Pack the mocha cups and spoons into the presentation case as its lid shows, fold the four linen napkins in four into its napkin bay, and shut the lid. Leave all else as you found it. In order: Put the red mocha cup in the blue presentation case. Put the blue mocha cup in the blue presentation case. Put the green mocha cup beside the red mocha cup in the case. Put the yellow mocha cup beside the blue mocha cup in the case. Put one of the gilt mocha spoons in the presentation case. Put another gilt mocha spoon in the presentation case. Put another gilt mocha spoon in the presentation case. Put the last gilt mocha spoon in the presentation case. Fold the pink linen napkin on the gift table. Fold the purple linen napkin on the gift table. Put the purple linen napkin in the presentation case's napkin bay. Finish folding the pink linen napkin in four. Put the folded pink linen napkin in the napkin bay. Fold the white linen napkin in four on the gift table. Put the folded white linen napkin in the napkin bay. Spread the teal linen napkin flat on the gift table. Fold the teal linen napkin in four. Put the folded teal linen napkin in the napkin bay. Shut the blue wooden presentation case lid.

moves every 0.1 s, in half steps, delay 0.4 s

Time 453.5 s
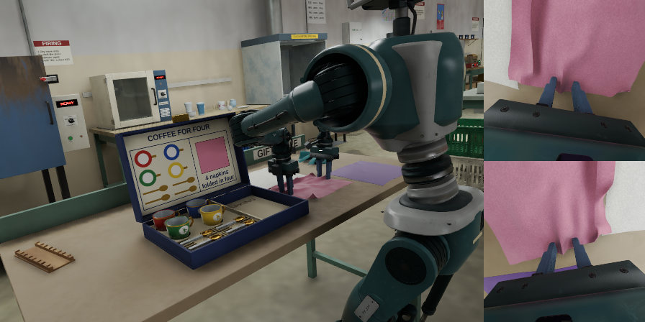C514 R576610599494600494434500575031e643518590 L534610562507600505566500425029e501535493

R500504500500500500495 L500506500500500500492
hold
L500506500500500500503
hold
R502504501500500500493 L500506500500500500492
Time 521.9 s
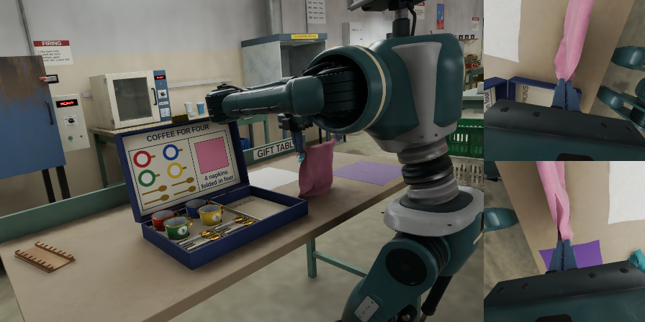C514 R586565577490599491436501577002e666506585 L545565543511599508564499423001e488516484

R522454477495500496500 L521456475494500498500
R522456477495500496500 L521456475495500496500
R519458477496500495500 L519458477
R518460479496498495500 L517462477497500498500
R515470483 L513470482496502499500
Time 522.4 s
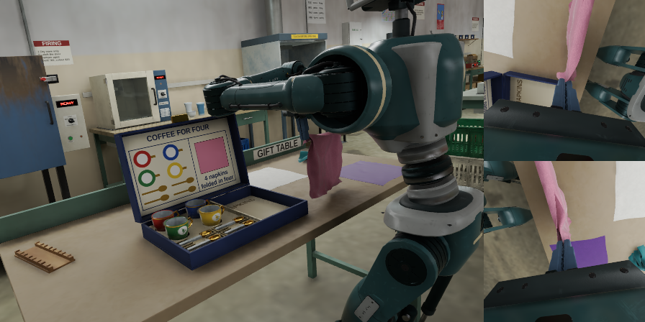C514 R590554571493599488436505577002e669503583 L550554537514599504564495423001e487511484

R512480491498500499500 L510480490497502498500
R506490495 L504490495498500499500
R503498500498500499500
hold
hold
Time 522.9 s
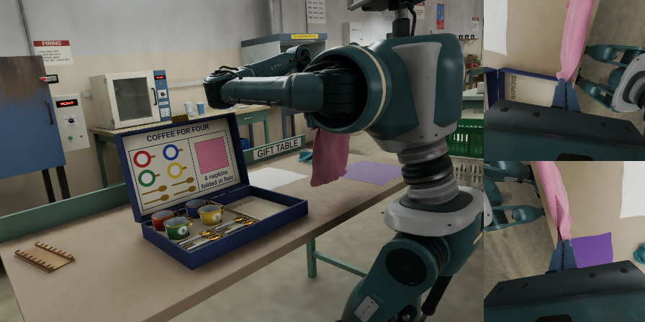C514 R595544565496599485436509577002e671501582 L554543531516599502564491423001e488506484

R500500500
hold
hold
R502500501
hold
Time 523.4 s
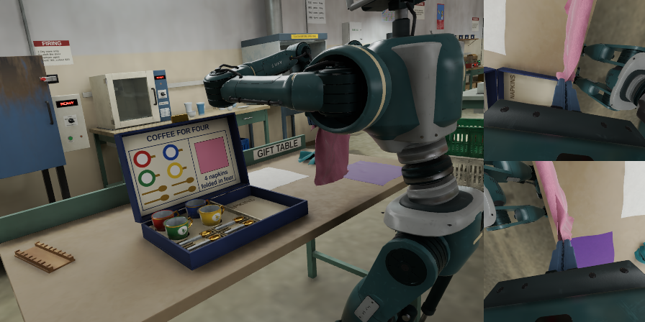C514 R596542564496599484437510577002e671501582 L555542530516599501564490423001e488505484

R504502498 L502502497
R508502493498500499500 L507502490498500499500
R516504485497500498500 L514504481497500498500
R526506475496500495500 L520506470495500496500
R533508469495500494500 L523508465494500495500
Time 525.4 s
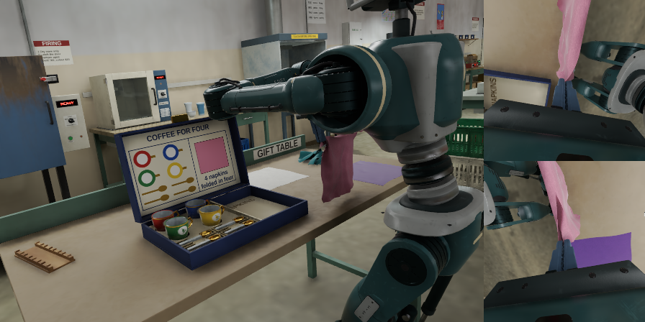C514 R601556560500598479437516576002e675505580 L559555525521598497563484424001e487514484

R479526535 L470528530502500504500
R478526536504500501500 L471528529
R480526537 L471526529
R481528536504500501500 L473528530499498504500
R482530534 L471530529
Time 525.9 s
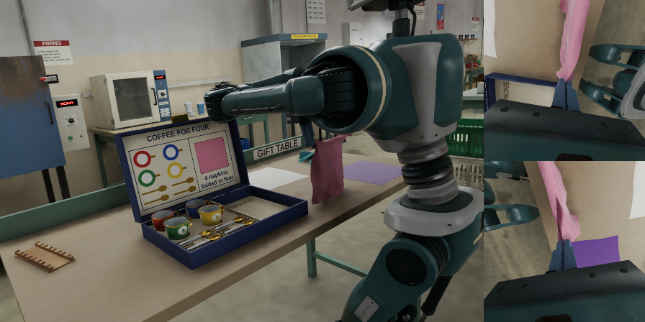C514 R594561569497598482437512576002e671505583 L552560534519598499563487423001e487516483

R482532531 L473532527500500503500
R482532531 L474532525
R481532533 L474532525
R483532533 L474532525
R483532533 L473532527
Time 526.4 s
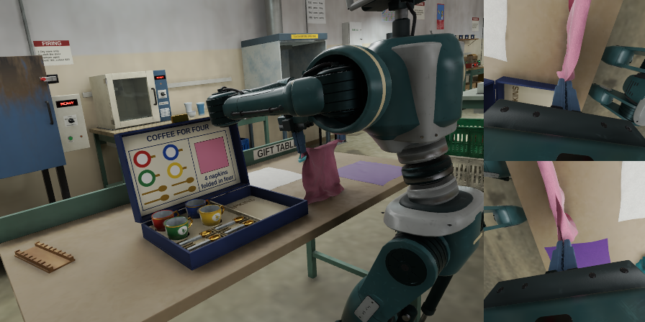C514 R587568578496598483437510577002e664507586 L546568543517599500564489424001e489519485

R483532533 L473532527
R483532533 L474532525
R483532533e472502507 L474534525
R483532533 L472534524
R482534531 L472534524
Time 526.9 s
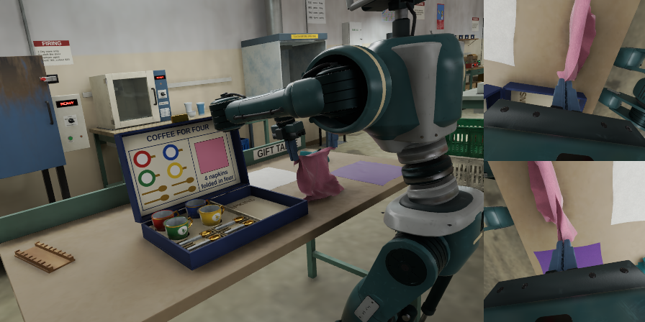C514 R582576584496598483437510577002e659509588 L541576550517598501563490423001e490522486

R485536531 L474534525
R485534531 L474534525
R485534531 L475536524
R485534531 L475536524
R485534531 L473534523
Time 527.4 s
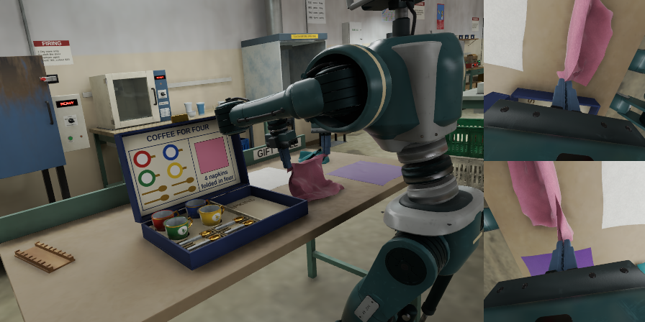C514 R577584591496598483436510577002e651511590 L535584557517598501563489423001e493525489

R485534531 L473534523500500503500
R486536532503500500500 L475536524502500504500
R487536530504500501500 L475538524
R487538530506500502500 L474536525501498506500
R487536530506500502500 L473536523504498505500
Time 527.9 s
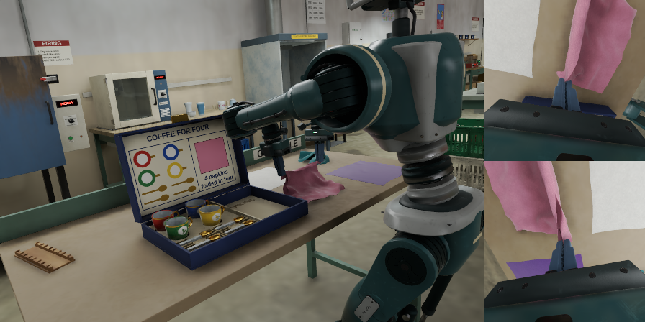C514 R572593598496598483436510577002e643515591 L530592564517598501563489423001e498529492

R487534530506500502500 L475536521504500505500
R489526524 L478530516
R496520519 L484520511501500506500
R500512513 L488510503
R504504508503500500500 L490506500
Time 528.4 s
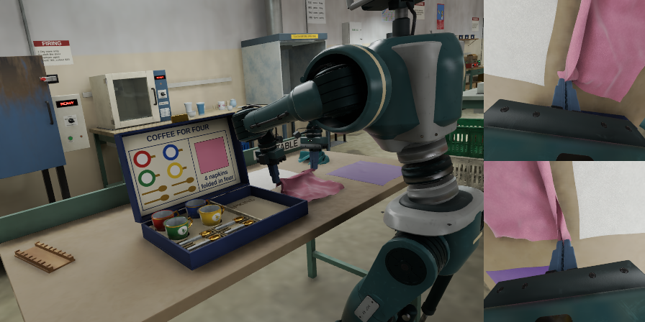C514 R567602605494599485436507577002e637520591 L526601571516599503564492423001e504532496

hold
hold
R504504505 L494502498499498502500
R502504504 L494504498
R500506503 L494506501
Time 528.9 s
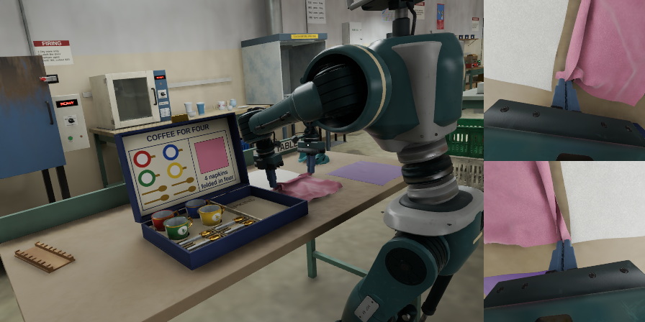C514 R564606608492599487436505577002e633522590 L523606574514599505563495423001e507534498

R500508503 L496508502
R500508503 L496508502
R500506503 L497506500
L497504500
L497502500
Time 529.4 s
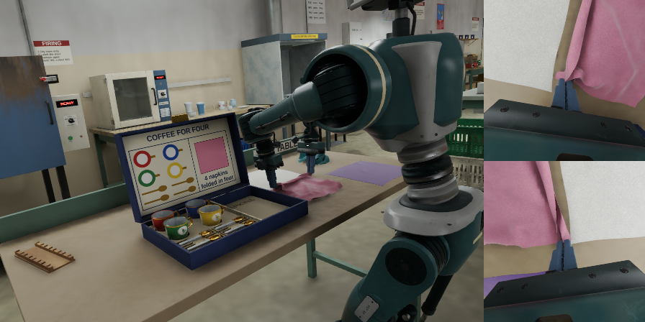C514 R564606608492599487436505577002e633523590 L523606574514599505564495423001e508534499

hold
hold
R502500501501500498534 L496500499500500500534
hold
hold
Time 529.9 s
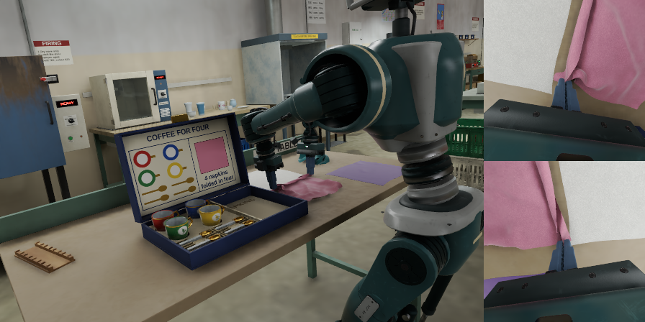C514 R564607608493599487436505577002e632523590 L523607575514599504564495423001e509535499

hold
hold
hold
hold
hold
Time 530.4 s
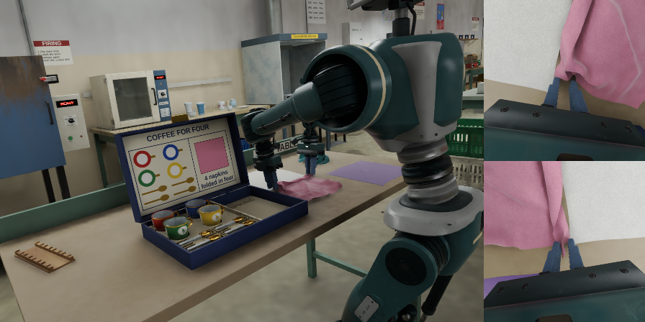C514 R564607609494599488436505577020e632523590 L523607574514599504564495423024e509535499

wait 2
R500494500 L502494501
R500486500 L503486500
R500474500 L501474498
R501466498500500500508 L500466497500500500509
R505468486502500501500 L507470488502500501500
R512480474502498501500 L516480475502498501500
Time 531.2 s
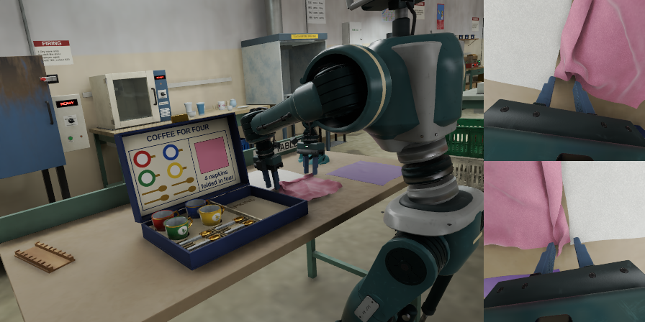C514 R564607608493599488436505577036e632523590 L523607575514599504564495423035e509534499

R519492461502496504500 L526492457503496502500
R523500452504496505500 L531500448503496502500
R525506449503496502500e536490499 L533506445503496502500
R523510452503496502500 L531512451503496502500
R518522466 L523522465
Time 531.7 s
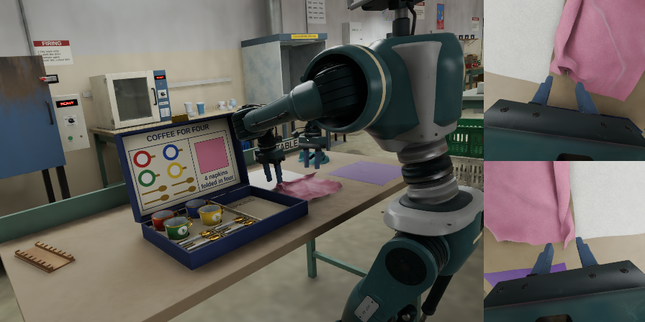C514 R566600605493599489435504576044e636519591 L525600571513599506565496424044e503531496

R513532480 L514532478
R506534492 L507534490
R502530497 L502530497
R501524498 L501522498
R501518498 L500518500
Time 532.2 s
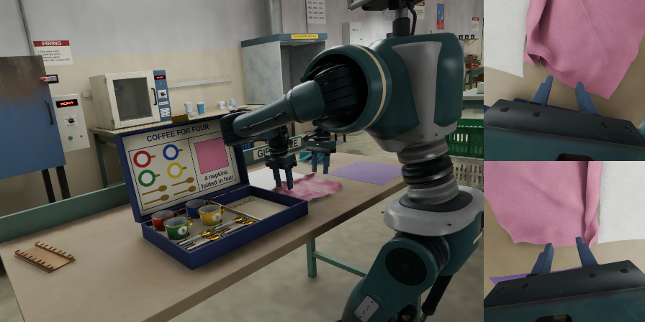C514 R571603593490599491433500574044e645518590 L533603559510599509567500426044e495533488

R500512500 L500512500
R500508500 L500508500
hold
hold
hold
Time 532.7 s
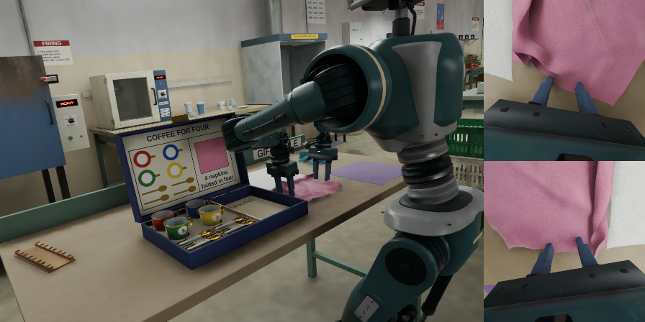C514 R572610593490599491433500574044e644521590 L533610558511599509567500426044e496537487

hold
R500504500500500500490 L500506500500500503480
R500504500500500500490
R500504500500500500490 L500506500500500500500
hold
L498506499500500500497
hold
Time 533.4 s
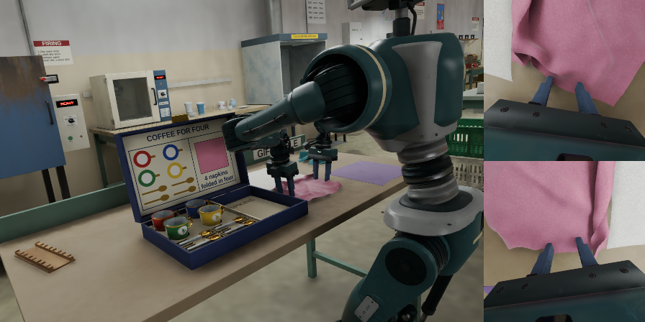C514 R572610593490599491433500574044e644522590 L533610558510599509567500426042e496537487

R500504500500500500490
hold
hold
R499504502500500500497
L498506499500500500503
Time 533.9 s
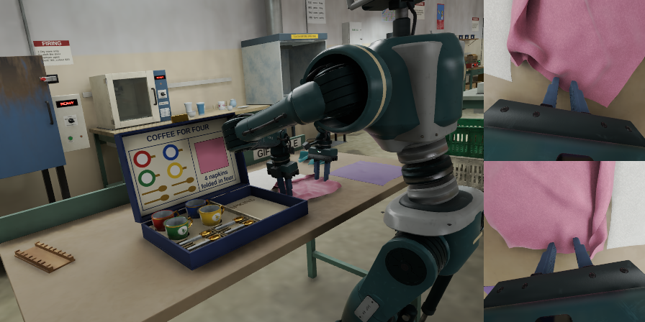C514 R572610592490599491433500574034e644522590 L534610558510599509567500426022e496537487

hold
R502504501500500500490 L498506499499500502490
R502504501500500500490 L500506500499500502490
R500504500500500500494 L500506500500500500490
R500504500500500500494 L500506500500500500492
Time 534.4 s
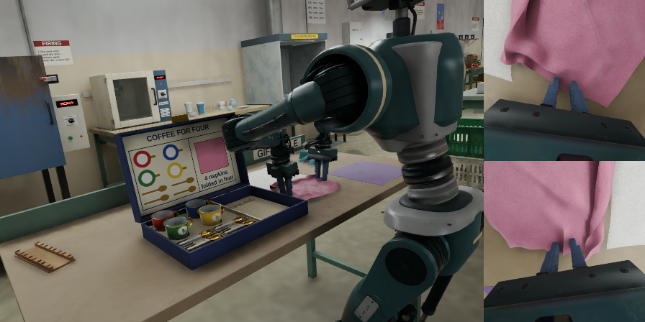C514 R572610593490599491433500575021e644522590 L534610558510599509567500426023e496537487

L498506499500500500494
R503504500500500500495
L498506499500500500495
hold
R500504500
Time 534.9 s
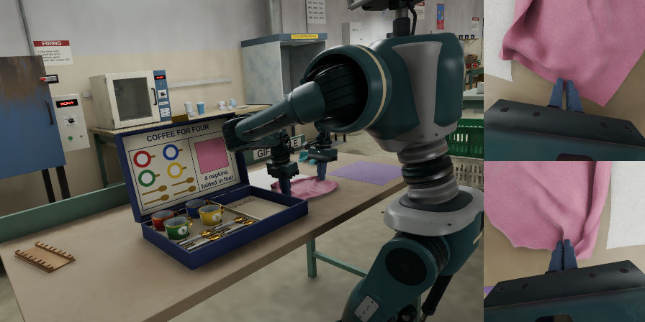C514 R572610593490599491433500575002e644522590 L534610558510599509567500426005e496537487

hold
hold
hold
L500504500
R500500500 L500502500
R500496500 L500498500
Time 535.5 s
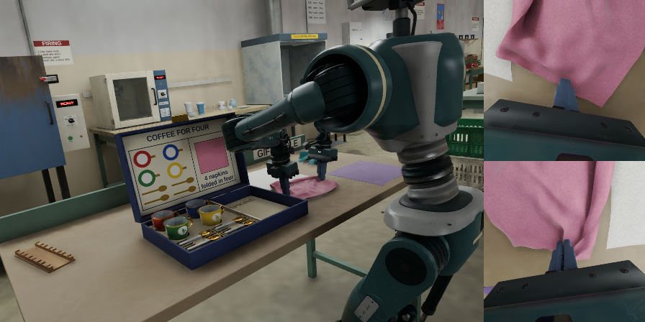C514 R572610593490599491433500575002e644522590 L534610558510599509567500426000e496537487

R500492500 L500492500
R500486500 L500486500
R500484500 L500484500
R500486500 L500486500
R500490500 L500490500
L500494500
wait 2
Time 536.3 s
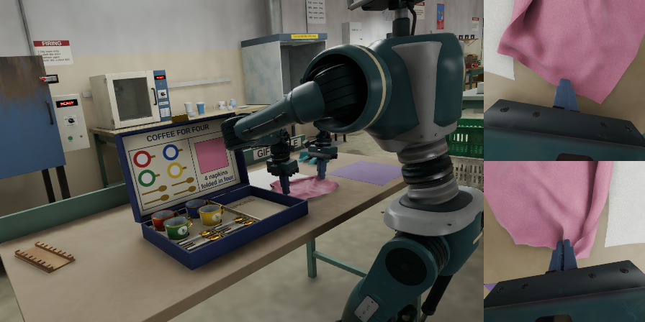C514 R572607593490599491433500575002e645521590 L534607558510599509567500426000e495536487

hold
L499500502500502500540
R500500500499500502500 L499500502499506502540
R500502500498500503500 L499498504499510502540
R502502501496500505500 L500498507498514503536
R500502500494500505500 L498498509498516503500
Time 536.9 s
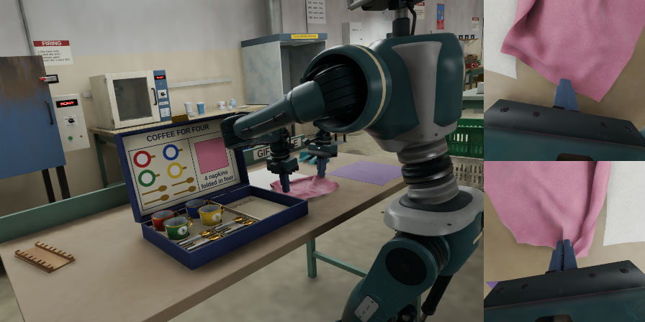C514 R572606593490599491433500575002e645520590 L534606558510599509567500426000e495535487

R500502500494498505500 L500498507498518503500
R500504500495498506500 L498498506498518503500
R500502500495500506500 L498498506498518503500
R500502500496500505500 L498502506498514503500
R500502500498500503500 L498508506499510502500
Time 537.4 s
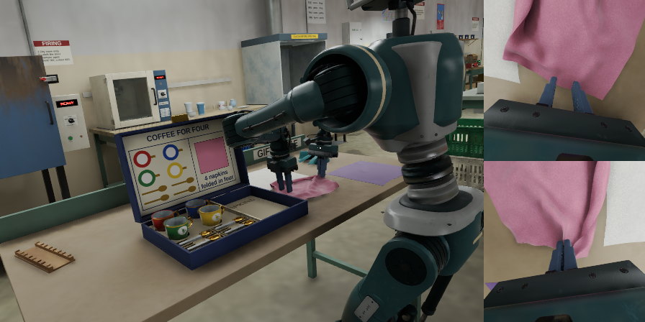C514 R572606593487598488433500575002e647521590 L533605559509599507559500419034e497534489

L500514503500506500500
L500518500
L500518500
L500516500
L500512500
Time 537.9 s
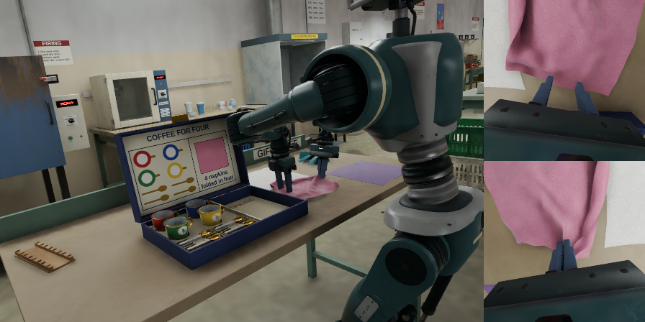C514 R572607593483597485433500574002e648522589 L533606561507600503547500412043e499533492

L500508500
hold
hold
L500504500500500500490
L500504500500500500490
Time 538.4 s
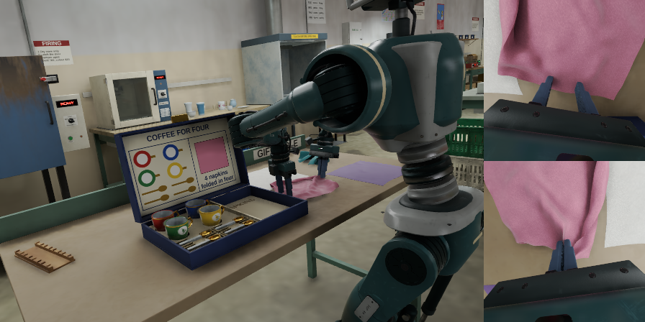C514 R572607593482597485433500574002e649522589 L533610561507600504546500411043e500535492

L500506500500500500490
L498504499500500500490
hold
hold
L500504500500500500490
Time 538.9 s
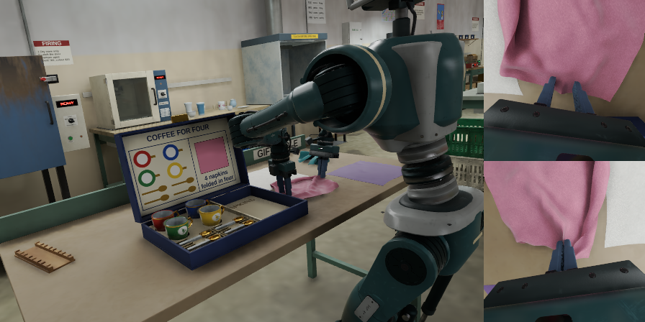C514 R572607593482597485433500574002e648522589 L533610561507600504546500411032e500535492

L500506500500500500490
L500504500500500500492
L498504499500500500493
hold
hold
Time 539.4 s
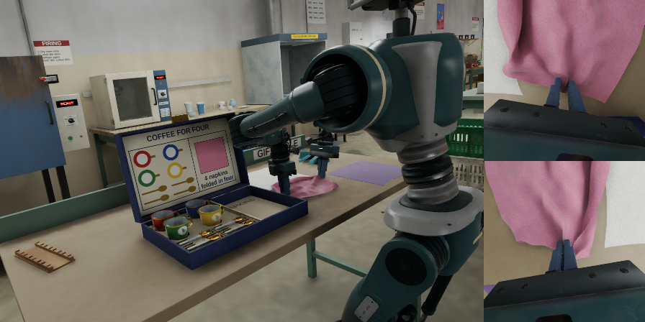C514 R572607593482597485433500574002e648522589 L533610561507600504546500411014e500535492

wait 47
L498502499
L498498499
L500494500
L500488500500500500495
L500484500
L500486500
L500492500
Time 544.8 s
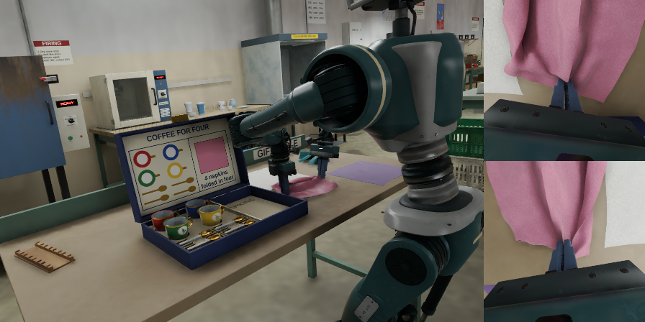C514 R572607593482597485433500574002e648522589 L533610561507600504546500411004e500535492

L500496500
hold
hold
hold
R501494498 L501494498500496500500
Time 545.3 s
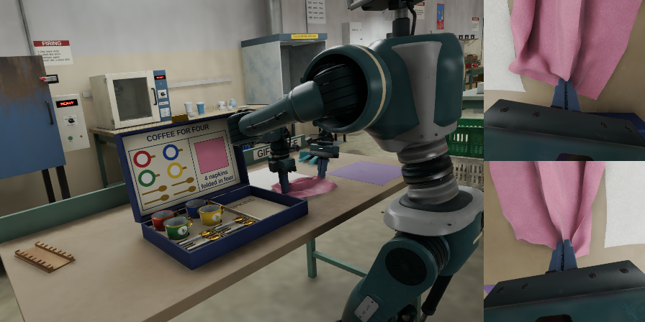C514 R572607593482597485433500574002e648522589 L533607561507600504546500411002e499534492

R501486498501502498500 L501488496501494498500
R501476496504502495500 L500476493501488498500
R502468494506504492500 L500468490502484497500
R505460494506504492500 L500462490502480497500
R506458492506504492500e500470503 L501460488502480494500
R507456488505504494500e502474501 L502458484501484496500
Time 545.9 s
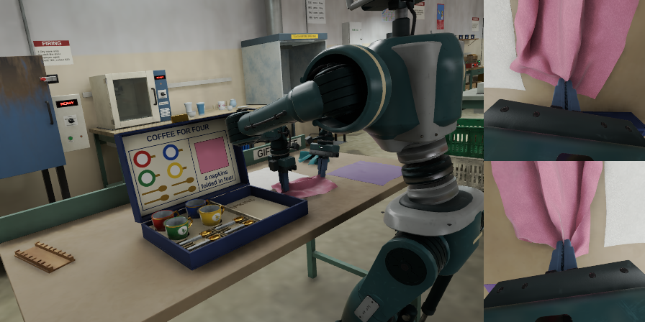C514 R572606593483597485433500575002e649521589 L533605561507600504548500412002e498533491

R509456484504502495500e510476500 L505456479501488498500
R511454481502500497500e517484497 L509454474
R515454476e522482497 L511454471
R515450473 L511452471
R516454472 L511454471
